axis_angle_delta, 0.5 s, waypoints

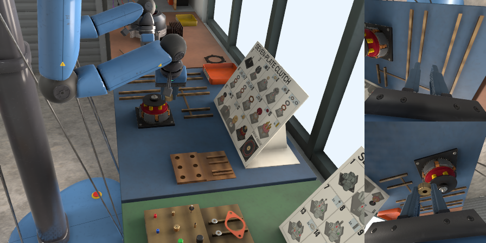R 342 -109 121, 10 39 -92, -97 25 0, 27. L 354 176 97, -7 -34 -94, 19 92 -34, 24. Base. Camera 5 -1035 697, 32 76 -57, 93 -36 4

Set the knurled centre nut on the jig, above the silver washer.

right position: -3.1 5.8 -0.5; rotation: 1.00 -0.01 0.07 0.4; gripper: 0.0
left position: 0.0 0.0 0.0
base: 0.0 0.0 0.0
